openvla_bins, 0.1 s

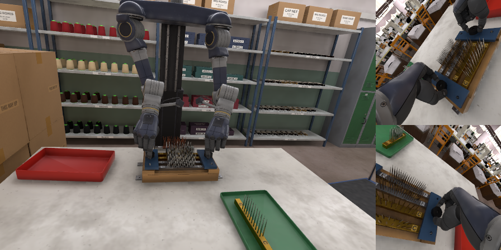R -131 100 731, -9 94 33, -2 33 -94, 13, tips 10 27 124, 16 64 125, 7 45 63, -10 42 56, -22 42 51. L 81 105 768, -9 94 33, 36 -28 89, 12, tips 22 -28 124, 15 -65 126, 6 -45 63, -10 -42 56, -22 -41 51. Base. Camera 417, 8 -94 -33

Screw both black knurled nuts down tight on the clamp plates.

128 128 128 126 145 134 0 128 128 128 128 128 128 128 128 128 128 128 128 128 128 128 128 128 128 125 144 133 0 128 128 128 128 128 128 128 128 128 128 128 128 128 128 128 128 128 128
